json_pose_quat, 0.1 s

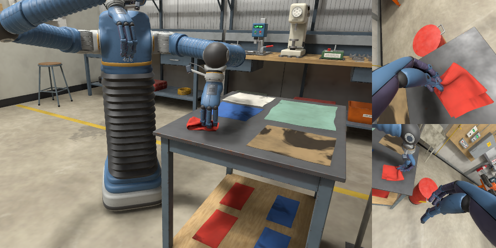R 770 -33 1063, -5 -1 -100, 96 26 -5, 42, tips 15 13 144, 23 70 142, 6 70 142, -11 71 138. L 911 235 830, -34 17 -93, -83 42 38, 0, tips 15 -33 144, 23 -49 141, 6 -48 143, -11 -44 138. Camera 1753 -79 1141, -91 25 -34, 26 97 2
{"right": {"position": [0.770, -0.033, 1.063], "rotation": [0.017, -0.608, -0.794, 0.019], "gripper": 0.042, "thumb": [0.015, 0.013, 0.144], "index": [0.023, 0.070, 0.142], "middle": [0.006, 0.070, 0.142], "ring": [-0.011, 0.071, 0.138]}, "left": {"position": [0.911, 0.235, 0.830], "rotation": [0.100, 0.513, -0.836, -0.166], "gripper": 0.000, "thumb": [0.015, -0.033, 0.144], "index": [0.023, -0.049, 0.141], "middle": [0.006, -0.048, 0.143], "ring": [-0.011, -0.044, 0.138]}}

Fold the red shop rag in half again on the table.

{"right": {"middle": [0.006, 0.069, 0.142], "ring": [-0.010, 0.071, 0.138]}, "left": {"position": [0.911, 0.235, 0.831], "index": [0.023, -0.048, 0.142], "middle": [0.006, -0.045, 0.141], "ring": [-0.011, -0.043, 0.138]}}
